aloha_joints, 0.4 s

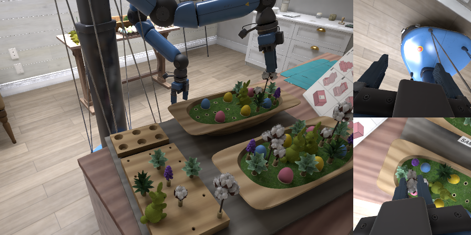R joints -36 45 59 -9 -86 28, 638 147 1016, 33 4 -94, 13 -99 0, 22. L joints 2 -29 92 0 -62 -2, 198 220 682, 0 0 -100, 0 -100 0, 94. Torso joints 755. Base. Camera 825 -700 1339, -47 68 -57, 81 59 2
[0.039, -0.514, 1.602, 0.000, -1.089, -0.039, 1.00, -0.631, 0.779, 1.031, -0.165, -1.509, 0.484, 0.23, 0.755, 0.000, 0.000, 0.000]

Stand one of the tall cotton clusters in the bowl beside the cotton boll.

[0.039, -0.514, 1.602, 0.000, -1.088, -0.039, 1.00, -0.632, 0.779, 1.029, -0.166, -1.506, 0.485, 0.46, 0.755, 0.000, 0.000, 0.000]
